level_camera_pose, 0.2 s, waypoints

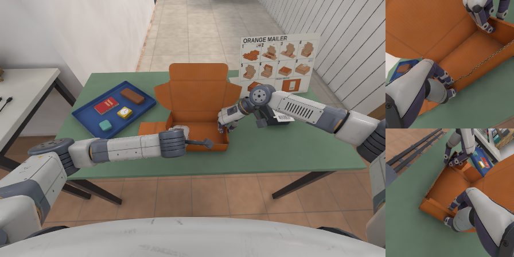R 143 564 386, 5 100 0, -100 5 2, 0, tips 14 36 124, 17 56 125, 6 45 63, -10 43 55, -22 42 51. L -36 566 320, 0 100 0, -6 0 -100, 0, tips 15 -34 124, 21 -49 125, 5 -49 125, -13 -47 122, -28 -49 109. Base. Head 0 55. Camera 1404, 0 82 58, 100 0 0
R536641347505600500400505502000t500500500i500500500m500500500r500500500l500500500 L491642330500600500494500400000t500500500i500500500m500500500r500500500l500500500 B500500500 E500500

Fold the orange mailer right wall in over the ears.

R536641346505600500400505502002t500498500i500502500 L491642330500600501494501400002t500502500i500498500m500498500r500498500l500498500 B500500501
